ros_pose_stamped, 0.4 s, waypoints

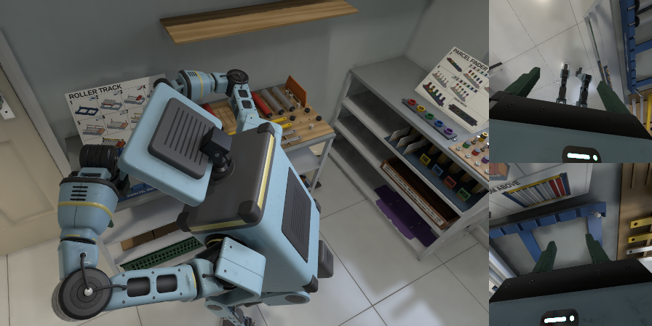R 459 -391 893, 1 0 -100, -80 -60 -1, 56. L 413 129 1066, 0 0 -100, 0 -100 0, 110. Base. Camera 10 586 1880, 7 -66 -75, -98 -18 7
right_pose: {position: {x: 0.4592, y: -0.3908, z: 0.8933}, orientation: {x: -0.894, y: 0.449, z: -0.004, w: 0.001}}
right_gripper: {position: 0.0561}
left_pose: {position: {x: 0.4128, y: 0.1287, z: 1.0656}, orientation: {x: 1.000, y: 0.001, z: 0.000, w: 0.001}}
left_gripper: {position: 0.1100}
base: {forward: 0.0000, left: 0.0000, turn_left: 0.000}

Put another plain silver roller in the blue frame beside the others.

right_pose: {position: {x: 0.3700, y: -0.5068, z: 0.8930}, orientation: {x: -0.894, y: 0.449, z: -0.002, w: -0.001}}
left_pose: {position: {x: 0.4128, y: 0.1287, z: 1.0657}, orientation: {x: 1.000, y: 0.001, z: 0.000, w: 0.000}}
base: {forward: -0.0001, left: 0.0000, turn_left: 0.000}
